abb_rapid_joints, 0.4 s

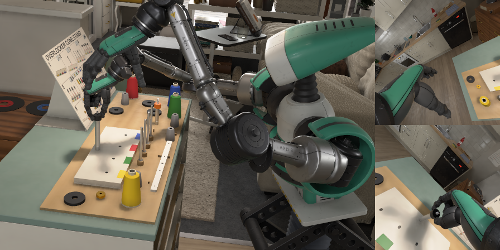R joints 87 44 -53 91 56 -88 37, 635 -222 1013, 0 1 -100, 100 -2 0, 5, tips 5 32 125, 25 59 126, 7 45 69, -10 41 62, -22 40 56. L joints 117 18 -47 68 55 -113 35, 585 121 1251, 0 0 -100, -100 0 0, 96, tips 15 12 123, 21 -106 124, 4 -106 125, -13 -107 122, -28 -104 102. Torso joints 186. Base. Camera 602 1126 1627, -17 -89 -43, -99 15 8
T_ROB_R: MoveAbsJ [87.5,44.2,-52.6,91.3,55.6,-88.3,37.2], vmax, fine, tool0;
T_ROB_R: g_MoveTo 5.1;
T_ROB_R: Set_thumb [4.7,31.9,125.0];
T_ROB_R: Set_index [25.4,58.8,125.9];
T_ROB_R: Set_middle [6.9,45.3,69.1];
T_ROB_R: Set_ring [-10.1,41.1,62.2];
T_ROB_R: Set_little [-21.7,40.3,56.3];
T_ROB_L: MoveAbsJ [117.2,18.2,-46.5,68.3,55.1,-113.0,34.9], vmax, fine, tool0;
T_ROB_L: g_MoveTo 96.0;
T_ROB_L: Set_thumb [15.1,12.0,123.1];
T_ROB_L: Set_index [21.1,-105.6,124.2];
T_ROB_L: Set_middle [4.0,-106.2,125.3];
T_ROB_L: Set_ring [-12.5,-106.9,121.5];
T_ROB_L: Set_little [-28.1,-104.4,102.2];
Set_torso [186.1];
Set_base [0.0,0.0,0.0];

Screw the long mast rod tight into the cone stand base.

T_ROB_R: MoveAbsJ [87.5,44.2,-52.6,91.4,55.6,-88.4,37.3], vmax, fine, tool0;
T_ROB_R: g_MoveTo 0.0;
T_ROB_R: Set_thumb [19.3,47.8,118.9];
T_ROB_R: Set_index [18.6,44.0,119.0];
T_ROB_R: Set_middle [6.9,45.2,68.8];
T_ROB_R: Set_ring [-10.2,41.0,61.9];
T_ROB_R: Set_little [-21.4,40.4,56.4];
T_ROB_L: MoveAbsJ [117.2,18.3,-46.5,68.4,55.1,-113.1,34.9], vmax, fine, tool0;
Set_base [0.2,0.1,0.0];
